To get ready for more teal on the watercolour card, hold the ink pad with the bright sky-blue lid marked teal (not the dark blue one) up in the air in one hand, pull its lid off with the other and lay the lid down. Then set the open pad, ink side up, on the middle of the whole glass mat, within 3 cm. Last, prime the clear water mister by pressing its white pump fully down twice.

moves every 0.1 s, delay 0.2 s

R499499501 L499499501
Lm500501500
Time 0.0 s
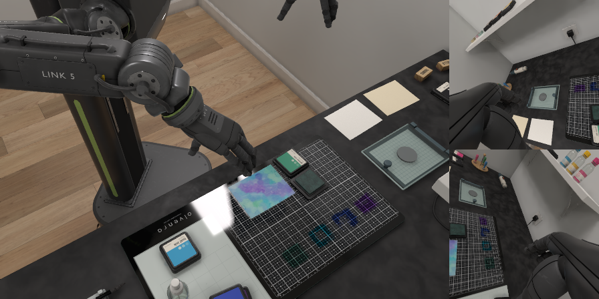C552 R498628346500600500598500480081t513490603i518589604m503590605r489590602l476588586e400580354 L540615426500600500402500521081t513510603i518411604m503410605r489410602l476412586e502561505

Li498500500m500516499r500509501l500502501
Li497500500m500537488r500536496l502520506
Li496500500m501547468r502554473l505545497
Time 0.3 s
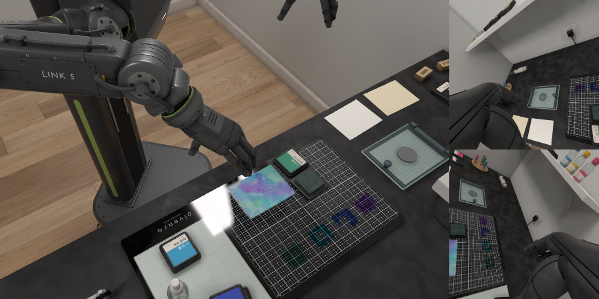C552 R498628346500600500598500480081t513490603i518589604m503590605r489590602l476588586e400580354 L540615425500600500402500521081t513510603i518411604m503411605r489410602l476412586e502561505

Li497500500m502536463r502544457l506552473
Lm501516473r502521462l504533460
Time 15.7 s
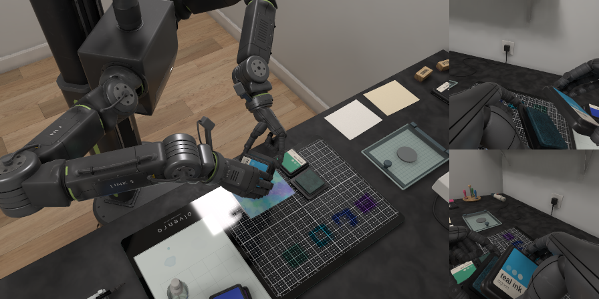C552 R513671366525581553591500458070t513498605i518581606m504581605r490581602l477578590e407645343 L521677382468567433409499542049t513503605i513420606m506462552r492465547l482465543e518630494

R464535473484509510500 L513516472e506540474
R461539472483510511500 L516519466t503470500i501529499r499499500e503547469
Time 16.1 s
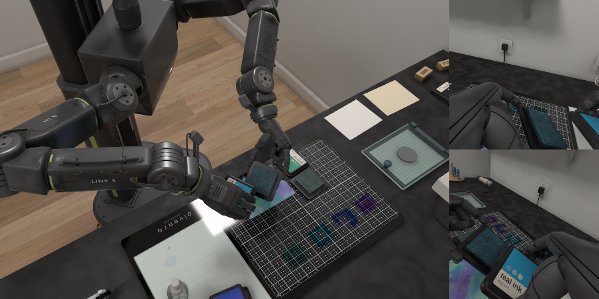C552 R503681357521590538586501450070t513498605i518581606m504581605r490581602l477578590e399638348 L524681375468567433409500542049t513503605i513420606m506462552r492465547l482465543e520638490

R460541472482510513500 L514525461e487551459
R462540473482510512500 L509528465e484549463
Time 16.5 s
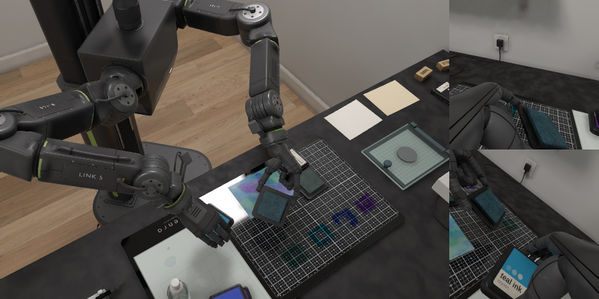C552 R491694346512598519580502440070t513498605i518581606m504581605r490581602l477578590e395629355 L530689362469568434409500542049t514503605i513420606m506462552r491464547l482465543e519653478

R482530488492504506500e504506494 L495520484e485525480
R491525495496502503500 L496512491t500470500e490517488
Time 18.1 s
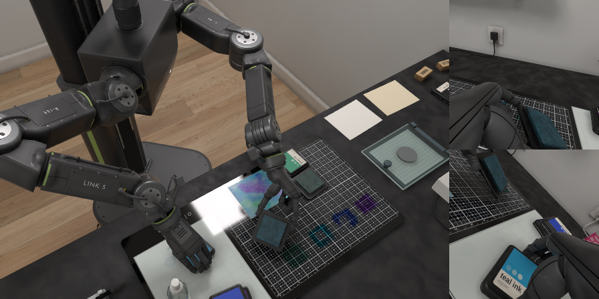C552 R482710339504600504575500434076t513495604i518583605m504584605r490584603l477579590e396631354 L529698354470568433409500542049t513503605i513420606m506462552r491464547l482465543e513667468

Rm500504500l500507497
Rl499505497
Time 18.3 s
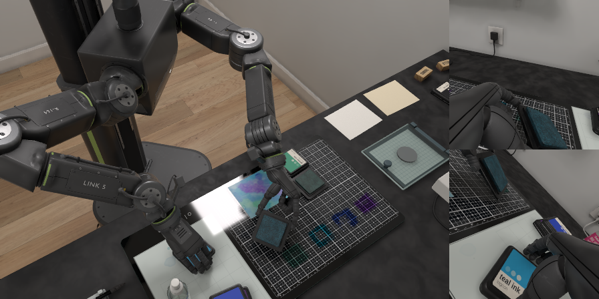C552 R482710339504600504575500434081t513492604i518587605m504587606r490588603l477582589e396631354 L529698354470568433409500542049t513503605i513420606m506462552r491464547l482465543e513667468

Rl499502499
hold
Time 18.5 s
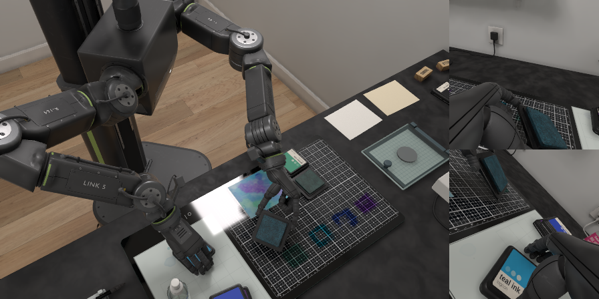C552 R482710339504600504575500434081t513490603i518589604m504590606r490590602l477587586e396631354 L529698354470568433409500542049t513503605i513420606m506462552r491464547l482465543e513667468

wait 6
Lt502470500
hold
hold
hold
R500492500 L499502501
R500480500 L499507501
R500464501 L499511502
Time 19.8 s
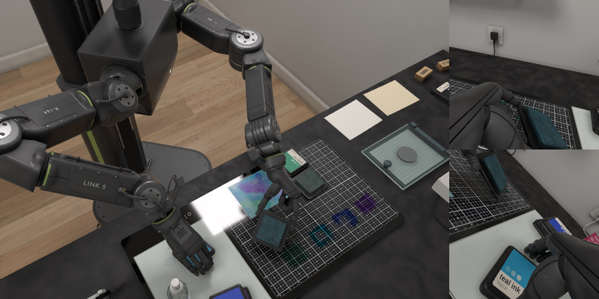C552 R482710339504600504575500434081t513490603i518589604m504590606r490590602l476588586e396631354 L529698354470568433409500542049t513503605i513420606m506462552r491464547l482465543e513667468

R499450501 L500514502
R499440502e487480524 L500514504
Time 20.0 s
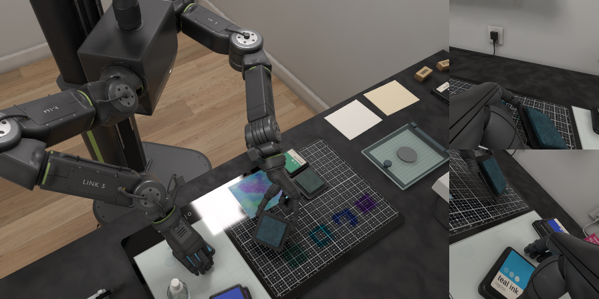C552 R482708339504600504575500434081t513490603i518589604m504590606r490590602l476588586e396629354 L529698354470568433409500542049t513503605i513420606m506462552r491464547l482465543e513667468

R500432501e482493519 L501513505
R500428501e480509509 L502511506
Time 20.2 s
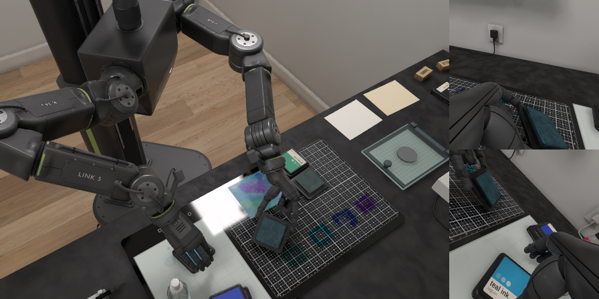C552 R482701339503600504575500434081t513490603i518589604m504590606r490590602l476588586e394625358 L529701354470568433409500542049t513503605i513420606m506462552r491464547l482465543e513668468

R499425500e485511504 L502511506
R497432496500502498500e488511502 L502511506
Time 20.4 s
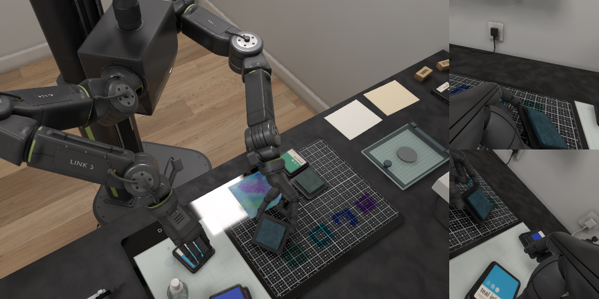C552 R482691339503600504575500433081t513490603i518589604m504590606r490590602l476588586e392623362 L529703354470568433409500542049t513503605i513420606m506462552r491464547l482465543e513670469

R495447490499507494500e489512501 L501511506
R494465484498512490500e488513501 L501510506e501512503
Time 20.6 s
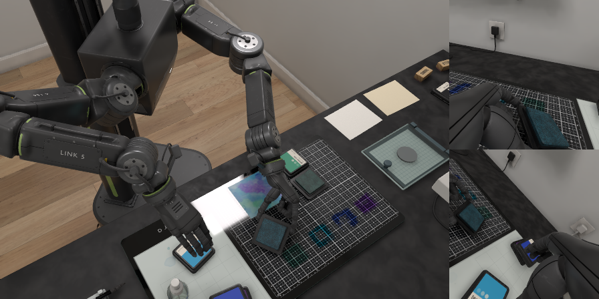C552 R482679339504600503574500433081t513490603i518589604m504590606r490590602l476588586e389625363 L530705355470568433409500542049t513503605i513420606m506462552r491464547l482465543e513671469

R493480478497516486500e487513502 L501509505e500514502
R493491477496517486500e488515501 L500508504e499513501
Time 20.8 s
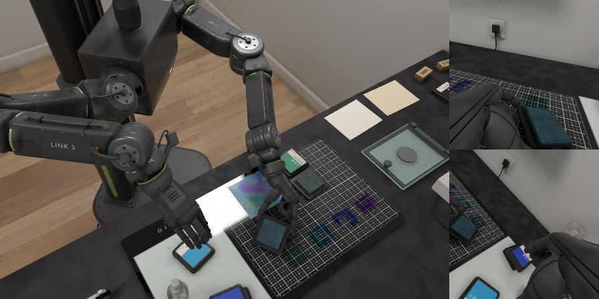C552 R482670338506600503573498432081t513490603i518589604m504590606r490590602l476588586e387626363 L530707356470568433409500542049t513503605i513420606m506462552r491464547l482465543e514672470

R493496480496515488500e490515499 L500508503e499510501
R495498487497511492500e493513498 L500506503
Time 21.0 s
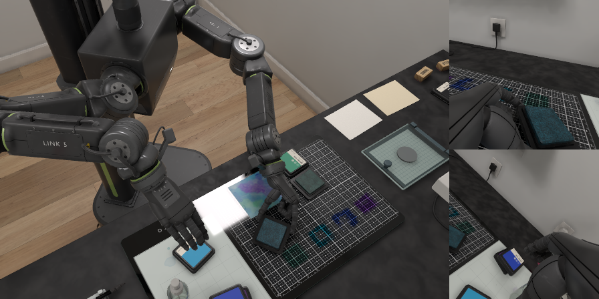C552 R481666334513599501567492426081t513490603i518589604m504590606r490590602l476588586e385628363 L530708356470568433409500542049t513503605i513420606m506462552r491464547l482465543e514674471

R497499493498506495500e497508498
hold
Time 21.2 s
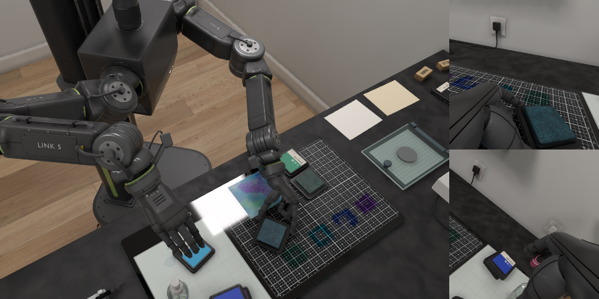C552 R480665330520598498559486421081t513490603i518589604m504590606r490590602l476588586e383631364 L531710357470568433409500542049t513503605i513420606m506462552r491464547l482465543e514676471

hold
hold
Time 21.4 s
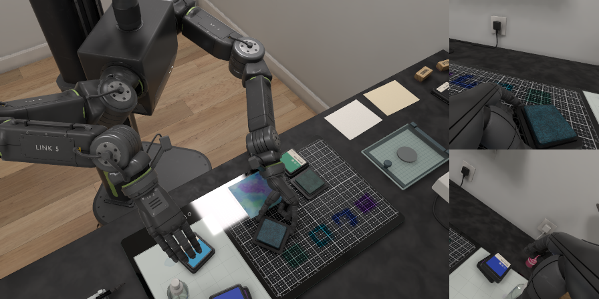C552 R480665329523597496555483418081t513490603i518589604m504590606r490590602l476588586e382632363 L531710357470568433409500542049t513503605i513420606m506462552r491464547l482465543e514676471

hold
Rt504502501i500502499
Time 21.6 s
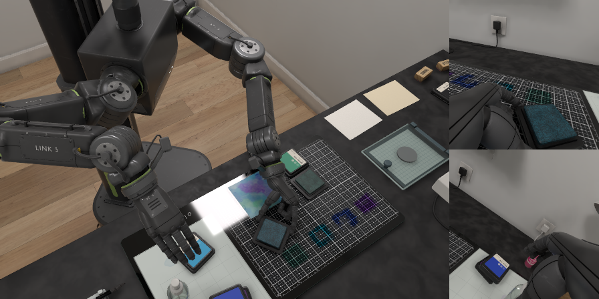C552 R480665328524597495554483418081t513490603i518589604m504590606r490590602l476588586e382633363 L531711357470568433409500542049t513503605i513420606m506462552r491464547l482465543e514677471

Rt526518501i501510495m500507499r500502499
Rt546544492i502519490m500516496r499510496l498504498
Rt545567475i504529480m500527489r497522488l495506496
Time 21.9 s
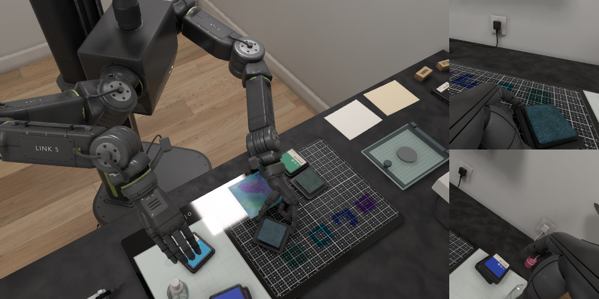C552 R480665328524597495554483418081t514490604i518589604m504590606r490590602l476588586e382633363 L531711357470568433409500542049t513503605i513420606m506462552r491464547l482465543e514677471

Rt516575461i504525480m500530483r496525484l492511491
Rt488559466i502514486m500520488r497517488l493511489
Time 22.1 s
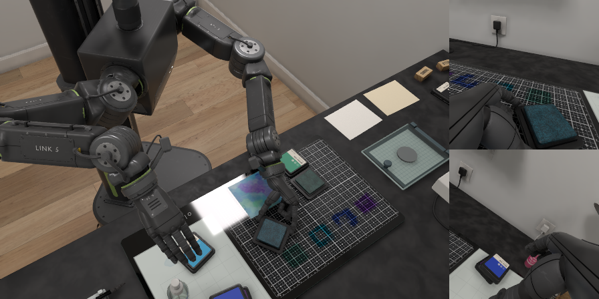C552 R480665328524597495554483418078t539506605i519596601m503597605r490593601l476588586e382633363 L531711357470568433409500542049t513503605i513420606m506462552r491464547l482465543e514677471

Rm500510492r498508493l495509491
Rt489512492i499498502m500501498l497507493
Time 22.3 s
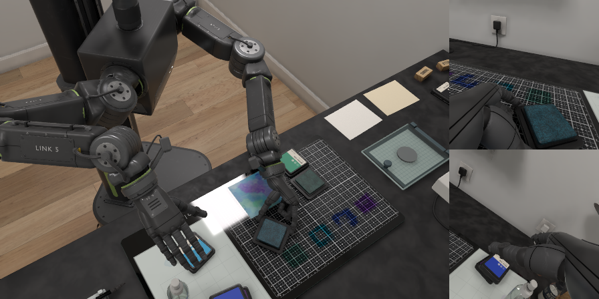C552 R480665328524597495554483418050t567553583i522615588m503617596r487610592l472593582e382633363 L531711357470568433409500542049t513503605i513420606m506462552r491464547l482465543e514677471

Rt496497503i495482514m500481512r500494505l499502498
Rt495483509i492457523m500439513r502462516l501483511
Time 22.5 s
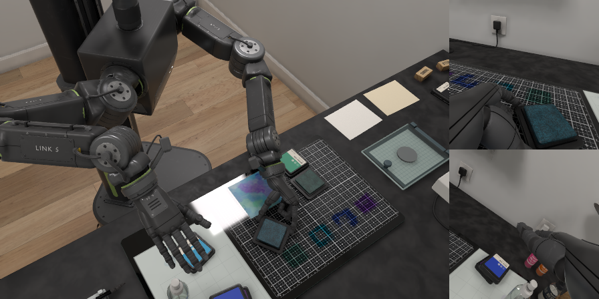C552 R480665328524597495554483418027t553583565i522619584m503626589r486617586l468599577e382633363 L531711357470568433409500542049t513503605i513420606m506462552r491464547l482465543e514677471

Rt487471510i493434517m501420489r505426500l508449511
Rt477463502i498443505m502435465r506426468l513434485
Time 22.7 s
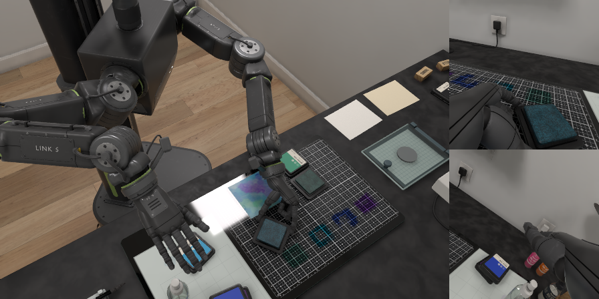C552 R480665328524597495554483418020t549585564i520613590m503622592r485617587l467602574e382633363 L531711357470568433409500542049t513503605i513420606m506462552r491464547l482465543e514677471

Rt476468498i501465498m503469461r504455458l511452466
Rt482478495l508481469
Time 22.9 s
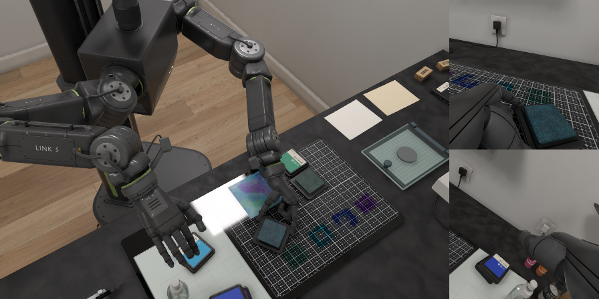C552 R480665328524597495554483418000t543571573i514576607m502568602r488579601l470581587e382633363 L531711357470568433409500542049t513503605i513420606m506462552r491464547l482465543e514677471

Rt492490497i500495499l503498486
Rt496497496i500496499r500500495l501500495
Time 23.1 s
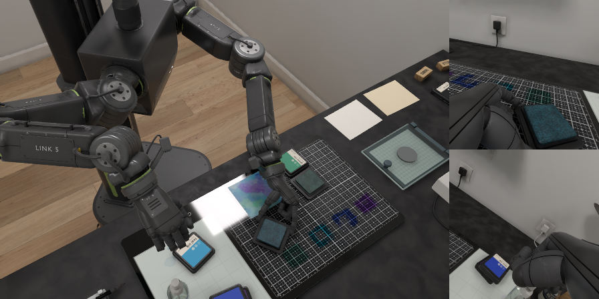C552 R480665328524597495554483418000t528548572i514545606m505539570r491535568l478534567e382633363 L531711357470568433409500542049t513503605i513420606m506462552r491464547l482465543e514677471

R499500499t499499498i500498499r500500496l500500496 Lt501485501i500514501
R498501496t499499499 Lt501500500i500501500
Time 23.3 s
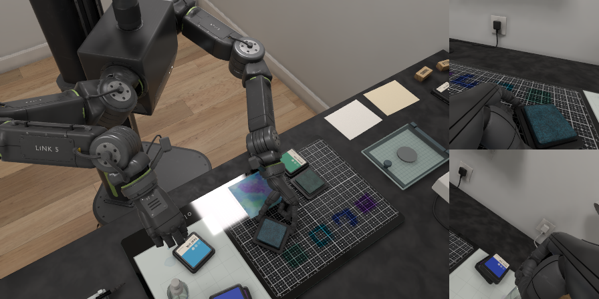C552 R480665328524597495554483418000t520539570i514542605m505537563r492534560l481533554e382633363 L531711357470568433409500542049t513503605i513420606m506462552r491464547l482465543e514677471

R497502492t499499499 Lt500501500i500499500
R497503488 Lt499501500i500499500
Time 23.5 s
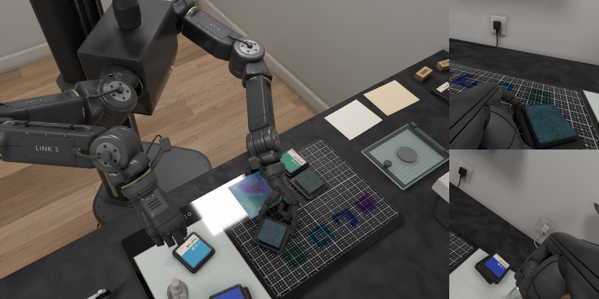C552 R480665328524597495554483418000t519538568i514540605m505537563r492534557l481533551e382633363 L531711357470568433409500542049t513503605i513420606m506462552r491464547l482465543e514677471

R496505484i500501500 Lt499501500i500498500
R495506480i500501500 Lt500502500i500498500
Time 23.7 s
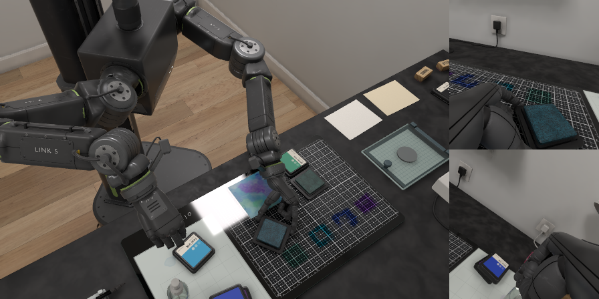C552 R479665327524597495554483418000t518537568i515538604m505537563r492534556l481533550e382633363 L531711357470568433409500542052t514505604i513419605m506462552r491464547l482465543e514677471

R494507477i500501500 Lt500503500i500497500
R493508476t500501500i500501500 Li500497500m500501503r500501502l500501502
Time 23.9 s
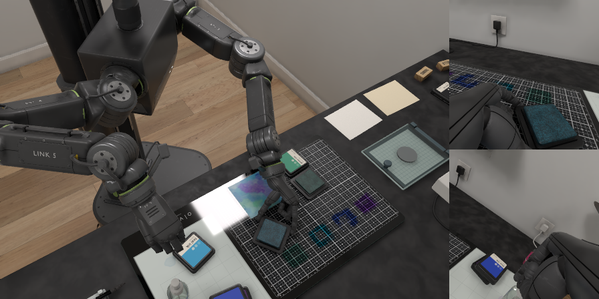C552 R479666325524597495554483418000t518536568i515538604m505537563r492534556l481533550e382633363 L531711357470568433409500542053t513505604i513417605m506462552r491464547l482465543e514677471

R493508476i500501500 L501496504m500502506r501502503l500501503
R494507477 L503490510i500499500m500501507r500502505l501502503
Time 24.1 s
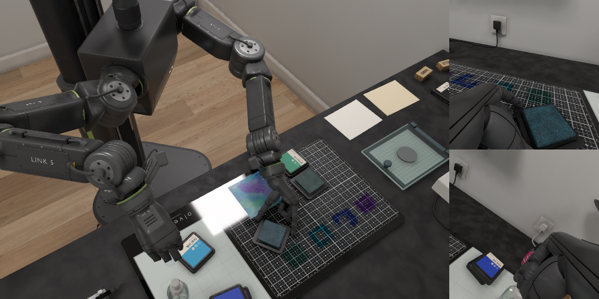C552 R478667321524597496555483418000t518536568i515537604m505537563r492534556l481533550e382634362 L531711357470568433409500542056t513507604i513416605m506462552r491464547l482465543e514676471

R494506479i500501500 L506482516m500501506r500501503l501501504
R495505482 L508474520i500498499m500500504r500500502l500500503
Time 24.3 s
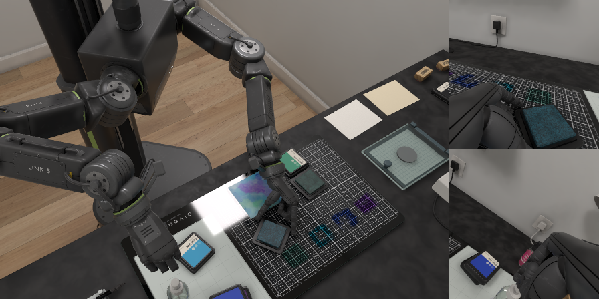C552 R477669317524597496555483418000t518536568i515537603m505537563r492534556l481533550e382635362 L531711357470568433409500542056t513508604i513415605m506463555r491465549l481466544e514676472

R496504486 L510466523r500500502l500500503
R497503489 L511459527m500499502
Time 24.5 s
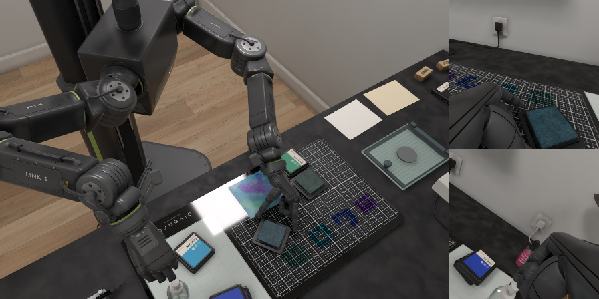C552 R477670313524597496555483418000t518536568i515537603m505537563r492534556l481533550e382636361 L532709359470568433409500541057t513508604i513414605m506464559r491466552l482467546e516675474

R497502493 L511458526r500500502
L509464523r500500502l500500501
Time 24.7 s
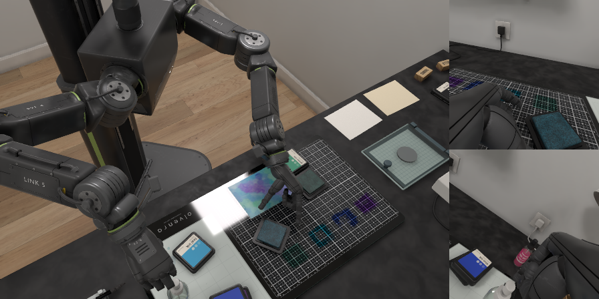C552 R476671310524597496554483418000t518536568i515537603m505537563r492534556l481533550e382636360 L533704362470568433409500541057t513508604i513414604m506464561r492466552l482467548e518673477

L506474517
R499499500 L503485510
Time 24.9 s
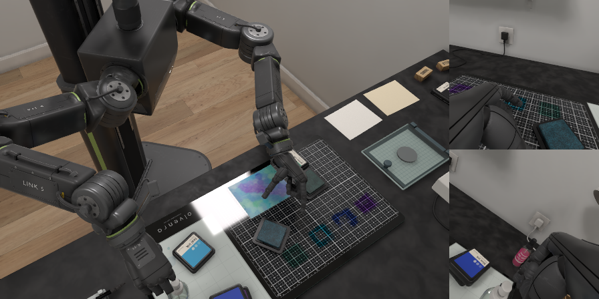C552 R476672309524597496555483418000t518536568i515537603m505537563r492534556l481533550e383637360 L535697367470568433409501541058t513508604i513413604m506463562r492466554l482467549e521669482

hold
hold
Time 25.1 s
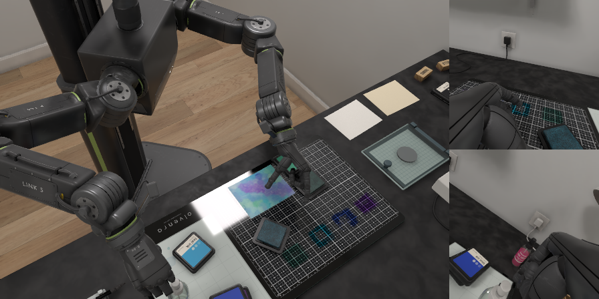C552 R476672308524597495554483418000t518536568i515537603m505537563r492534556l481533550e383637360 L537693370470568433409500541058t513508604i513413604m506463563r492466555l482467550e523667484

hold
hold
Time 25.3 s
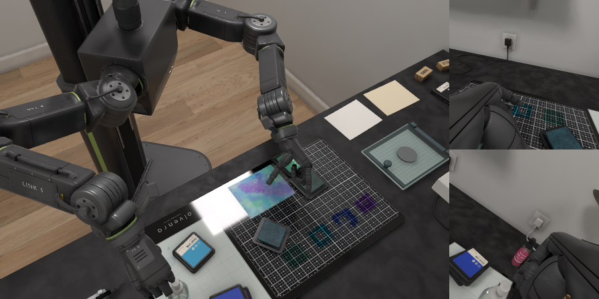C552 R476672308524597495554483418000t518536568i515537603m505537563r492534556l481533550e383637360 L537691371470568433409500541058t513508604i513413604m506463563r492466555l482467550e523666485

hold
hold
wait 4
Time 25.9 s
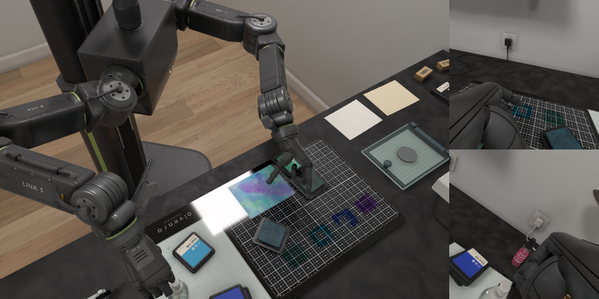C552 R476672308524597495554483418000t518536568i515537603m505537563r492534556l481533550e383637360 L537691371470568433409500542058t513508604i513413604m506463563r492466555l482467550e523666485

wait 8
R501504505
R502508507
R502511507
R501512505
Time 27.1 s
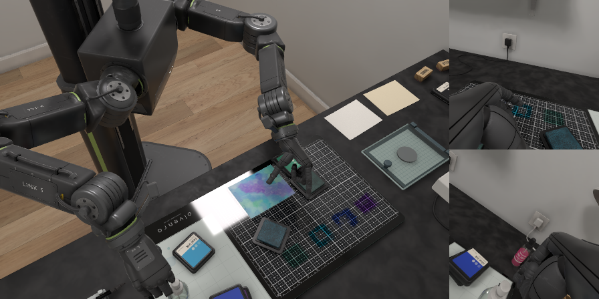C552 R476672308524597495554483418000t518536568i515537603m505537563r492534556l481533550e383637360 L537691371470568433409500542058t513508604i513413604m506463563r492466555l482467550e523666485

R500512503
R499512502
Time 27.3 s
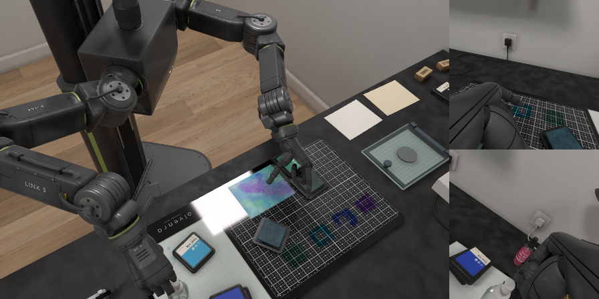C552 R476674310524597495554482418000t518536568i515537603m505537563r492534556l481533550e383637360 L537691371470568433409500542058t513508604i513413604m506463563r492466555l482467550e523666485

R499511502
R499511501
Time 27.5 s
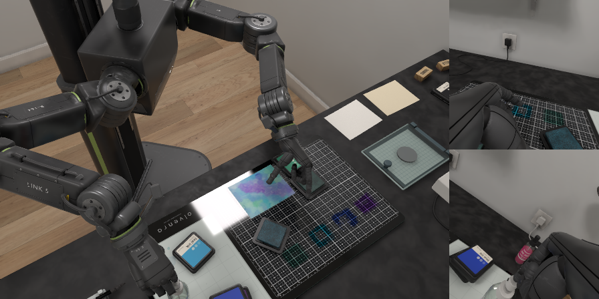C552 R476676310524597495554482418000t518536568i515537603m505537563r492534556l481533550e383637360 L537691371470568433409500542058t513508604i513413604m506463563r492466555l482467550e523666485

R499510501
R500507500
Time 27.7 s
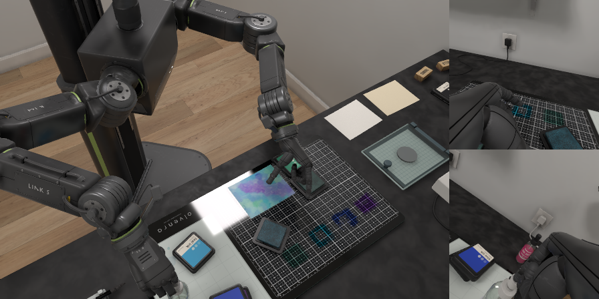C552 R476677310524597495554482418000t518536568i515537603m505537563r492534556l481533550e383637360 L537691371470568433409500542058t513508604i513413604m506463563r492466555l482467550e523666485

R500501500i499502501
R500495500
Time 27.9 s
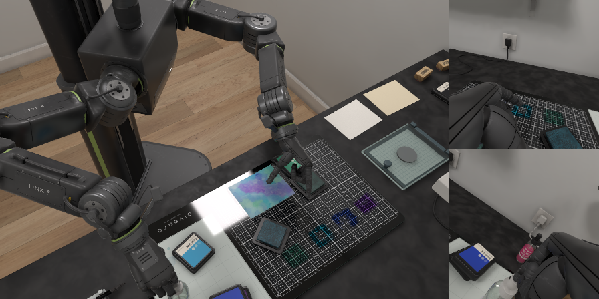C552 R476678310525597495554482418000t518536568i515537603m505537563r492534556l481533550e383637360 L537691371470568433409500542058t513508604i513413604m506463563r492466555l482467550e523666485

R500490501i499503501
R499489501i499504501
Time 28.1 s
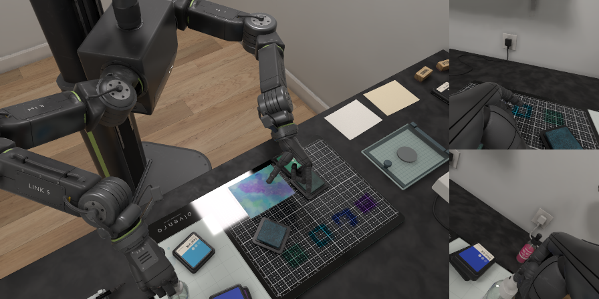C552 R476678310525597495554482418000t518536568i515537604m505537563r492534556l481533550e383637360 L537691371470568433409500542058t513508604i513413604m506463563r492466555l482467550e523666485

R499493501i499505501
R499497501i499502501
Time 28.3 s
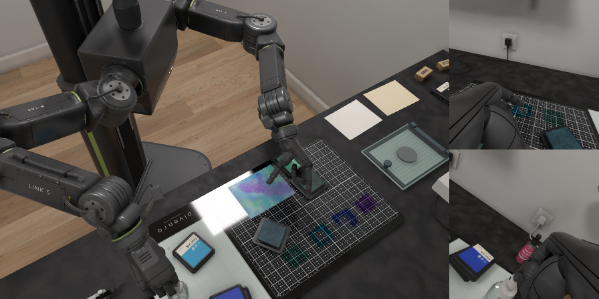C552 R476677310524597495554482418000t518537568i515538604m505537563r492534556l481533550e383637360 L537691371470568433409500542058t513508604i513413604m506463563r492466555l482467550e523666485

R499504502i500502501
R499509502i500501500
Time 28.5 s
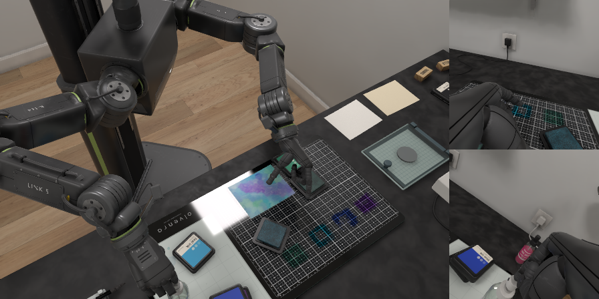C552 R476676310524597495554483418000t518537568i515539604m505537563r492534556l481533550e383637360 L537691370470568433409500542058t513508604i513413604m506463563r492466555l482467550e523666485

R499512501
R499512501
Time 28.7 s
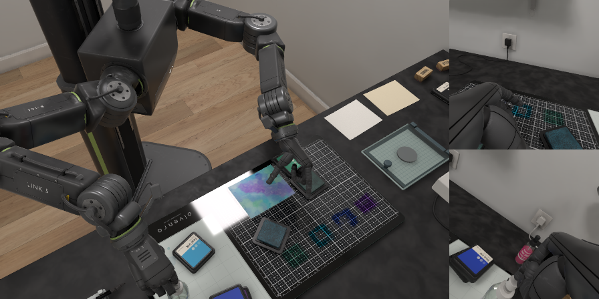C552 R476676310524597495554483418000t518537568i514541605m505537563r492534556l481533550e383637360 L537691371470568433409500542058t513508604i513413604m506463563r492466555l482467550e523666485

R499511501i500501501
R500507501
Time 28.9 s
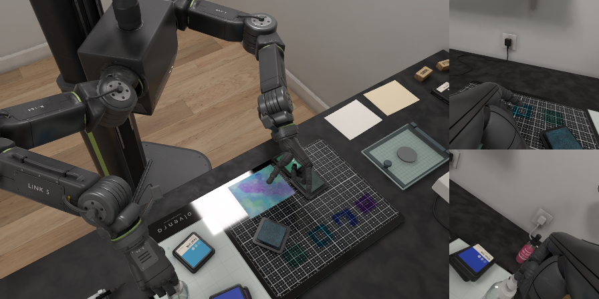C552 R476677310524597495554482418000t518537568i515540604m505537563r492534556l481533550e383637360 L537691371470568433409500542058t513508604i513413604m506463563r492466555l482467550e523666485

R500501501
R500495500
